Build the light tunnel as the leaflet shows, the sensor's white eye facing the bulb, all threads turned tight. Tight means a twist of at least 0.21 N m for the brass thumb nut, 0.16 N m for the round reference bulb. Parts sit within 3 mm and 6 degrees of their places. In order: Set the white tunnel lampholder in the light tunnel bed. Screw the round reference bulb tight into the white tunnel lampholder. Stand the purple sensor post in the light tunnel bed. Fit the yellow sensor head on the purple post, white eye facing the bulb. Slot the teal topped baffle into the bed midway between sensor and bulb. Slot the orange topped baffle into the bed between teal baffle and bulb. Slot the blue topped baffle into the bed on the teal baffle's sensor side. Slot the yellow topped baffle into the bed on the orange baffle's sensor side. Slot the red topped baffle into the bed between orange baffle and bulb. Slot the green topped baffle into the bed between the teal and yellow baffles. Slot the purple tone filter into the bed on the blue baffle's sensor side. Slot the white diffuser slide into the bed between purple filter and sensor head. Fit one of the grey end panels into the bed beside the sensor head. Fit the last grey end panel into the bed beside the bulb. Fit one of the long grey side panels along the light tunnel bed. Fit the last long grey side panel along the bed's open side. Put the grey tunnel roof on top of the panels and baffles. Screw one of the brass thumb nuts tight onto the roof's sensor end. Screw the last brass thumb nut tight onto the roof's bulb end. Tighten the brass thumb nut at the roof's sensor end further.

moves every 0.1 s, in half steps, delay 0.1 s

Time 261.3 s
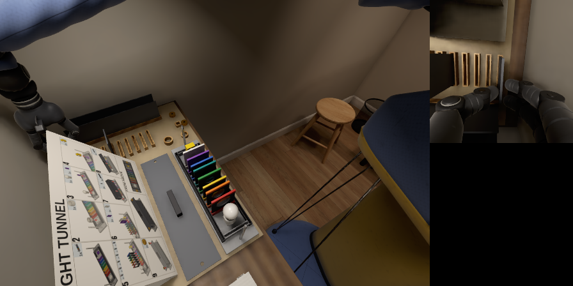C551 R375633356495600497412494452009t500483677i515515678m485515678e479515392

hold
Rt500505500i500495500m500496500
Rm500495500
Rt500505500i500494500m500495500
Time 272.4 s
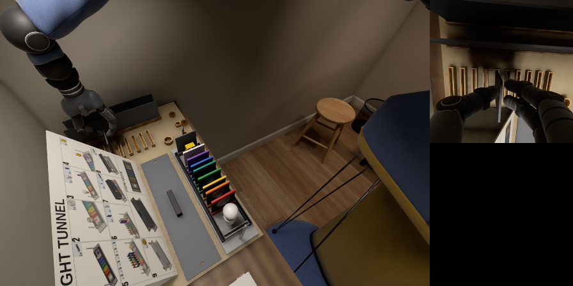C551 R404634372505600503588495548008t500484677i515514678m485514678e489499412

Rt500503500i500497500m500497500
Rt500505500i500495500m500495500
Rt500505500
R502498499t500505500i500495500m500495500
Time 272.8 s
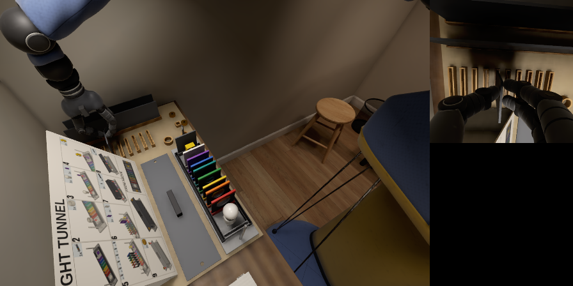C551 R404634372504600503588495548003t500487677i515512678m485512678e488499412

Rt500503499i500498499m500498499
Rt500510495i500493496m500493496
Rt500516491i500487494m500488494
Rt500518490i500485493m500486493
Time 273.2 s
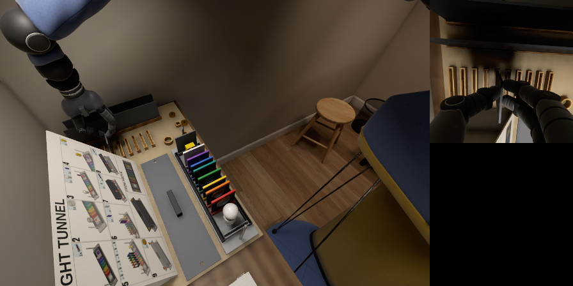C551 R403634372504600503588495548000t500489676i515510678m485511678e488499412

Rm500486494
hold
Rt500517492
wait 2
R504472499
R504442499
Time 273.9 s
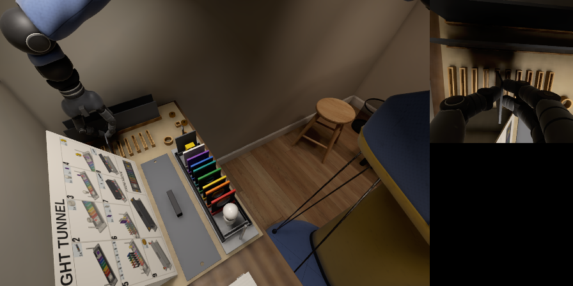C551 R404634372504600503588495548000t500489676i515510677m485510677e488499412

R508408493500496500500
R520388486502492499500
R537382474502486499500e518434508
R556392461501480497500e521436510
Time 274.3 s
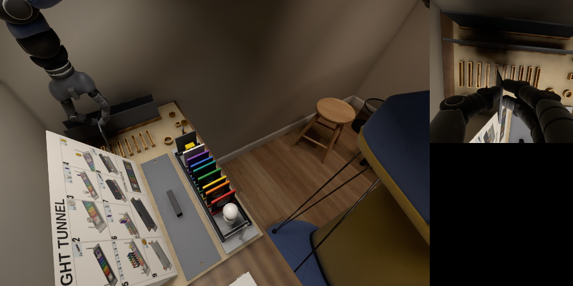C551 R406614370504600503586495551000t500489676i515510677m485510677e492490415

R576414445501472497500e521446511
R591436433501464497500e519458510
R599458428501460497500e513470506
R603474426501460496500e510478503
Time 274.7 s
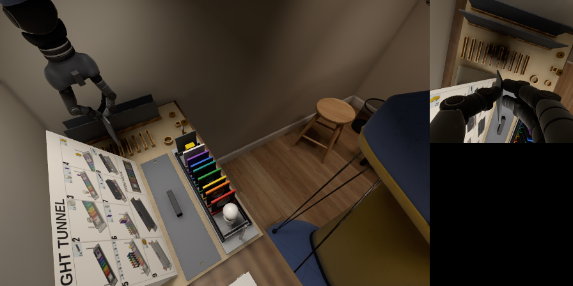C551 R422598358503600505572495569000t500489676i515510677m485510677e498477419

R606488423501460496500e503484497
R607496420501458497500e499488492
R607496420501458497500e495488487
R610498422501458496500e491490480
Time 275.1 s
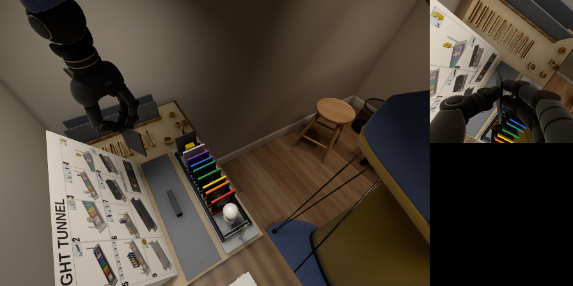C551 R444596342502600507549493587000t500489676i515510677m485510677e499471419

R607500420501458496500e487490475
R607500420501458497500e482494468
R607500420501458497500e480492463
R609500420501460497500e477488453
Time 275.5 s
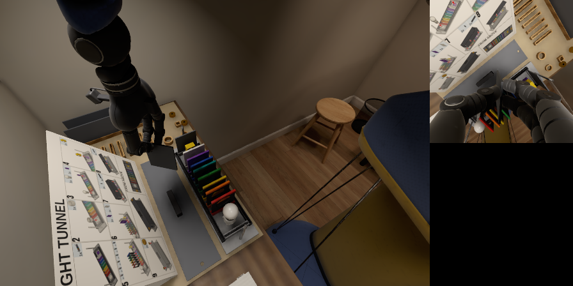C551 R466595326500600508520492598000t500489676i515510677m485510677e497468413

R610500422501460497500e475488448
R608500422499458498500e473490437
R607506420501458497500e468492429
R607514420501460497500e464498413
